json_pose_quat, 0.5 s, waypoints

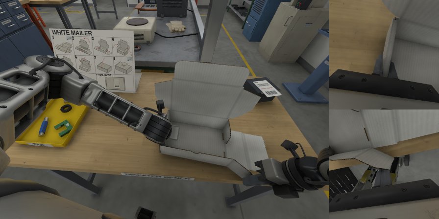R 286 -196 842, -3 42 -91, 5 -90 -42, 0. L 402 98 824, 51 3 -86, 6 -100 0, 9. Base. Head 16 49. Camera 113 21 1300, 64 18 -75, 27 -96 0
{"right": {"position": [0.286, -0.196, 0.842], "rotation": [0.217, -0.976, -0.027, 0.007], "gripper": 0.000}, "left": {"position": [0.402, 0.098, 0.824], "rotation": [0.010, -0.964, -0.028, -0.263], "gripper": 0.009}, "base": [0.000, 0.000, 0.000], "head": [0.271, 0.850]}

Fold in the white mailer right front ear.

{"right": {"position": [0.356, -0.187, 0.842], "rotation": [0.198, -0.980, -0.023, -0.008]}, "left": {"position": [0.402, 0.095, 0.814], "rotation": [0.005, -0.964, -0.015, -0.266], "gripper": 0.000}}
